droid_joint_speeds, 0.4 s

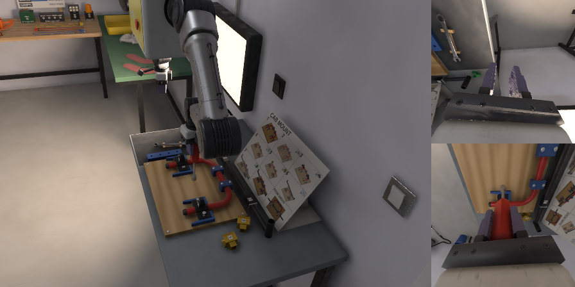R joints -11 62 -75 141 3 -78 -16, 53 -240 243, 0 1 -100, 99 15 0, 29. L joints -29 69 -52 132 8 -60 58, 62 321 207, 0 -1 -100, 26 96 -1, 28. Torso joints 705. Base. Camera -266 -1189 993, 31 75 -58, 94 -35 6

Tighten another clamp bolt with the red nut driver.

[0.31, 0.34, -0.36, 0.03, 0.02, 0.29, -1.64, 1.00, 0.00, 0.00, 0.00, 0.00, 0.00, 0.00, 0.00, 0.71, 0.000, 0.000, 0.000, 0.000]
